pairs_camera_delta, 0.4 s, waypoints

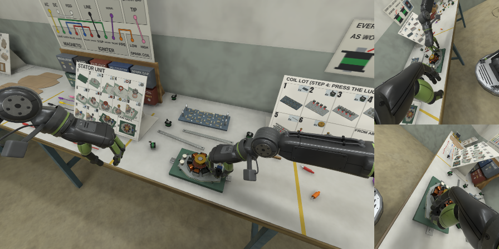R 108 171 594, -1 75 66, -90 -29 32, 14, tips 15 28 124, 24 52 125, 6 62 126, -10 40 62, -21 40 56. L -218 100 457, -1 76 65, -96 17 -21, 24, tips 15 -27 124, 24 -66 125, 6 -66 126, -10 -41 66, -21 -39 60. Base. Head 6 41. Camera 1382, 0 -75 -66

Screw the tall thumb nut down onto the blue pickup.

R: position x=+4 y=+0 z=+0 rotation rx=-0.3 ry=+25.7 rz=+23.1 grip=-13 thumb thumb_x=+1 thumb_y=+10 thumb_z=-2 index index_x=-2 index_y=-7 index_z=-3 middle middle_x=-1 middle_y=-11 middle_z=-5 ring ring_x=+0 ring_y=+0 ring_z=-4 little little_x=+0 little_y=+0 little_z=-3 | L: position x=+1 y=+0 z=+0 rotation rx=+0.0 ry=-0.1 rz=+0.1 grip=+1 thumb thumb_x=+0 thumb_y=+1 thumb_z=+0 ring ring_x=+0 ring_y=+0 ring_z=-1 little little_x=+0 little_y=+0 little_z=+0 | base forward=+0 left=+0 turn_left=-0.1 | head pan=+0.1 tilt=+0.0
